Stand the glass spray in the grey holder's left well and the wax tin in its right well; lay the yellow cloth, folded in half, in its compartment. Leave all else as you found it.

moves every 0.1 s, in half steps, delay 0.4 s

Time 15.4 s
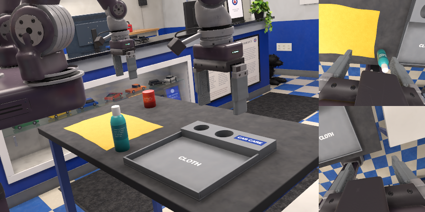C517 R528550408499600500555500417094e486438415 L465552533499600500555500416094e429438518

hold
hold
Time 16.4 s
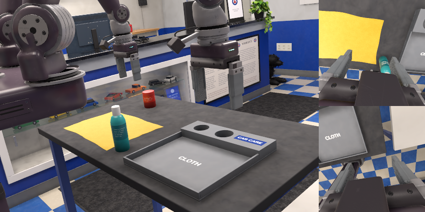C517 R526549422500600500562500422094e484436422 L468558547503600503559500420094e432443526

R455502602504480499500 L510536608513488490500
R444506596504478499500 L508536606513488490500
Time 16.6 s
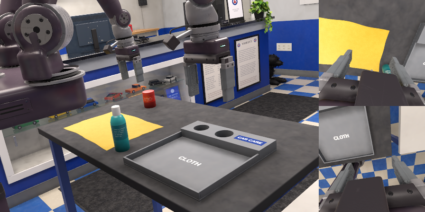C517 R524549433501600500567499426094e482435428 L469562558506600506563501422094e433447532

R430512584504478499500 L508536606510488488500
R418518575504478499500 L510536608510486488500
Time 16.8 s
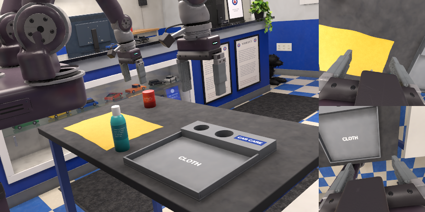C517 R521549445501600501572499431094e480434433 L471566570509599509566501425094e434452539

R412520570504480499500 L510536608511486490500
R409522565504480499500 L510536606511488490500
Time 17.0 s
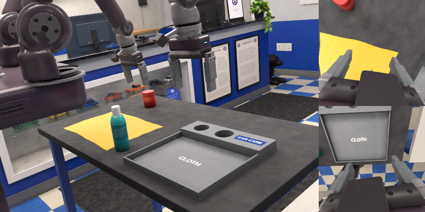C517 R515549455502600501577499437094e478434438 L472570581512598513570502428094e434458545

R410522562504480501500 L509534602511488490500
R410524560504480501500 L510532594511488490500
